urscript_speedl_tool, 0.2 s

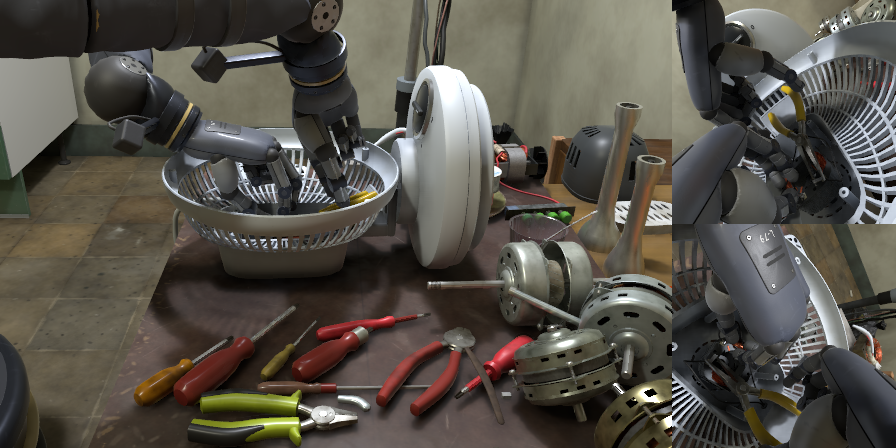R 5 301 678, 33 92 -22, -16 28 95, 43, tips 15 7 125, 15 87 126, 6 44 74, -10 41 66, -22 39 59. L -71 347 703, 32 95 4, -94 32 -8, 5, tips 15 -38 122, 24 -57 124, 6 -59 124, -10 -41 61, -21 -41 55. Camera 396, 1 45 89, 100 -2 0

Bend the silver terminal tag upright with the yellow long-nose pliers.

speedl(in_tool([0.000, 0.000, 0.000, 0.00, 0.00, 0.00]), a=5) # right
rq_move(138) # right
set_thumb([0.000, 0.000, 0.000]) # right
set_index([0.000, 0.000, 0.000]) # right
set_middle([0.000, 0.000, 0.000]) # right
set_ring([0.000, 0.000, 0.000]) # right
set_little([0.000, 0.000, 0.000]) # right
speedl(in_tool([0.000, 0.000, 0.000, 0.00, 0.00, 0.00]), a=5) # left
rq_move(247) # left
set_thumb([0.000, 0.000, 0.000]) # left
set_index([0.000, 0.000, 0.000]) # left
set_middle([0.000, 0.000, 0.000]) # left
set_ring([0.000, 0.000, 0.000]) # left
set_little([0.000, 0.000, 0.000]) # left
